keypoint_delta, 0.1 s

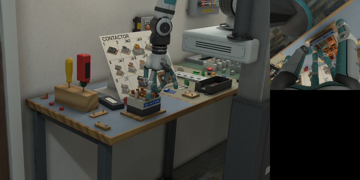R 105 442 1407, 0 100 2, -75 -1 66, 4, tips 0 -6 146, 89 -29 145, 7 10 145, -6 10 145, -89 -29 145. Base. Camera 548, 1 30 95, 100 -4 0

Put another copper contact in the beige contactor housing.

R500507500496500504503500498t500511493i500500500m494492495r505492495l499500500 B500500500
